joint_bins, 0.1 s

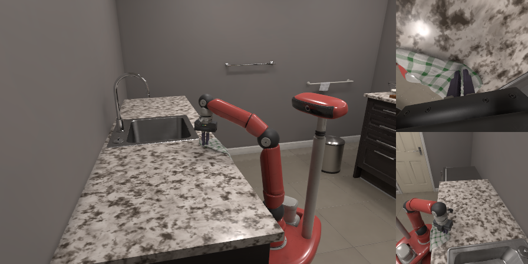R joints 92 1 9 70 0 107 -102, 105 -361 924, 1 -4 -100, 33 -94 4, 8. Torso joints 182. Camera 1134 317 1415, -77 -54 -33, -57 82 -3

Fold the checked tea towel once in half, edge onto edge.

126 132 129 123 127 129 128 20 128
